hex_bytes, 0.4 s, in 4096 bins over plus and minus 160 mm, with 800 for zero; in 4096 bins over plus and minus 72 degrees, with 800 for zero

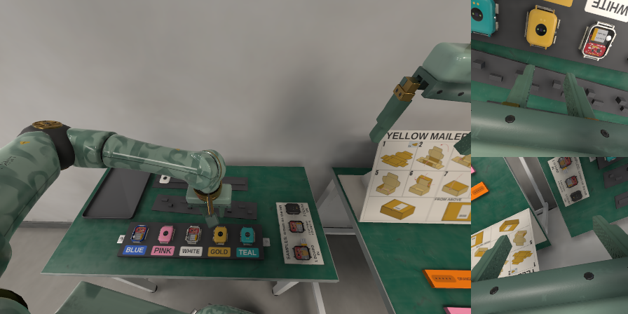R 282 185 206, 0 100 0, -98 0 22, 110. L -66 515 246, 0 100 0, -100 0 3, 40. Base. Camera 584, 0 74 68, 100 0 0

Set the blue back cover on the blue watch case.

80080080080080080000037DA227F1800800807978800800800
